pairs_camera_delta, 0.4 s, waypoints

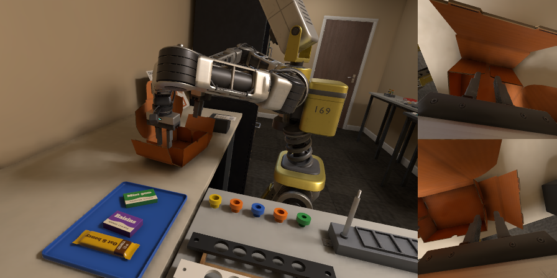R -52 -112 1091, -19 91 38, 38 -29 88, 28. L -163 16 897, -4 88 47, -92 -22 33, 30. Base. Camera 1277, 9 -93 -34

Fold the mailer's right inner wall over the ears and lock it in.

R: position x=+27 y=-38 z=+102 rotation rx=+2.3 ry=-1.5 rz=+4.4 grip=+27 | L: position x=-1 y=+7 z=+2 rotation rx=-0.4 ry=+0.0 rz=-0.3 grip=+1 | base forward=+0 left=+0 turn_left=+0.0
